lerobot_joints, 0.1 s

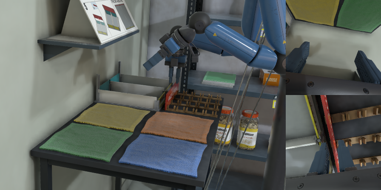R joints -5 -6 108 0 -102 -85, 394 -187 927, 0 0 -100, -100 -1 0, 22. L joints 12 -27 144 9 -72 -11, 403 250 1097, 71 0 -71, 0 100 1, 94. Torso joints 822. Base. Camera 83 1574 1395, 24 -92 -30, -96 -27 6
{"right_j1.pos": -5.4, "right_j2.pos": -6.4, "right_j3.pos": 108.4, "right_j4.pos": -0.3, "right_j5.pos": -101.9, "right_j6.pos": -85.2, "right_grip.pos": 23, "left_j1.pos": 11.7, "left_j2.pos": -27.0, "left_j3.pos": 143.7, "left_j4.pos": 8.6, "left_j5.pos": -72.3, "left_j6.pos": -11.4, "left_grip.pos": 100, "t1.pos": 821.5, "forward.pos": 0.0, "left.pos": 0.0, "turn_left.pos": 0.0}

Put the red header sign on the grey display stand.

{"right_j1.pos": -5.4, "right_j2.pos": -6.4, "right_j3.pos": 107.7, "right_j4.pos": -0.2, "right_j5.pos": -101.2, "right_j6.pos": -85.3, "right_grip.pos": 23, "left_j1.pos": 11.7, "left_j2.pos": -27.0, "left_j3.pos": 143.7, "left_j4.pos": 8.7, "left_j5.pos": -72.3, "left_j6.pos": -11.4, "left_grip.pos": 100, "t1.pos": 821.5, "forward.pos": 0.0, "left.pos": -0.2, "turn_left.pos": 0.0}
